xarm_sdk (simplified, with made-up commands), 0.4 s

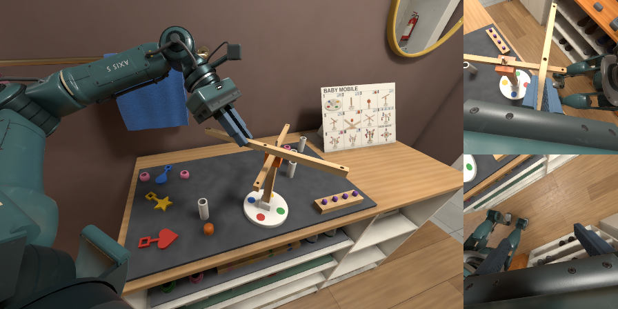R 399 -287 1200, 7 4 -100, 50 -86 0, 110. L 397 169 1141, -3 -69 -72, -100 5 0, 11. Base. Head 28 36. Camera 106 41 1326, 72 38 -58, 47 -88 0
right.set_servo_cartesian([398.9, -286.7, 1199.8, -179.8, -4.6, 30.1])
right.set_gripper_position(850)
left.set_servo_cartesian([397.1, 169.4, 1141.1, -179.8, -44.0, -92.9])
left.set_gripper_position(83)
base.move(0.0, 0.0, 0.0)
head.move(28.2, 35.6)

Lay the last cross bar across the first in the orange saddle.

right.set_servo_cartesian([399.1, -286.8, 1199.7, -179.7, -4.6, 30.1])
left.set_servo_cartesian([453.9, 161.0, 1131.5, -179.2, -43.5, -88.2])
left.set_gripper_position(0)
base.move(-0.2, -0.2, 0.0)
head.move(28.0, 35.6)
